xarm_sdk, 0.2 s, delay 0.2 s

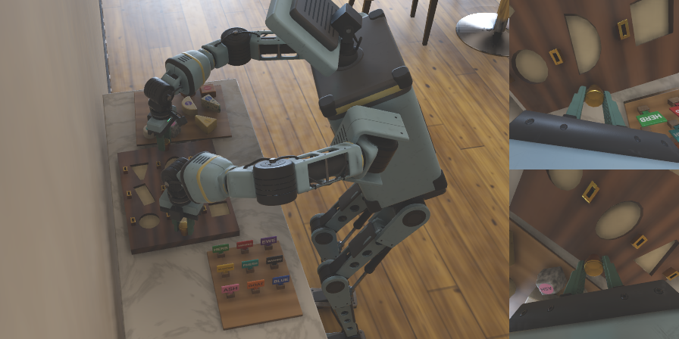R 633 -113 51, 0 -1 -100, 45 89 -1, 31. L 569 260 50, 0 0 -100, -92 40 1, 31. Base. Camera 478 1524 1441, -6 -73 -68, -100 7 1
right.set_servo_cartesian([632.7, -113.3, 50.6, -179.6, 0.5, 153.1])
right.set_gripper_position(238)
left.set_servo_cartesian([569.4, 259.9, 50.1, 179.7, 0.1, -113.4])
left.set_gripper_position(239)
base.move(0.0, 0.0, 0.0)

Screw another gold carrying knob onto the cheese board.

right.set_servo_cartesian([632.7, -111.6, 48.5, -180.0, 0.5, 103.8])
right.set_gripper_position(161)
left.set_servo_cartesian([569.4, 258.3, 51.1, 179.6, -0.3, -162.2])
left.set_gripper_position(0)
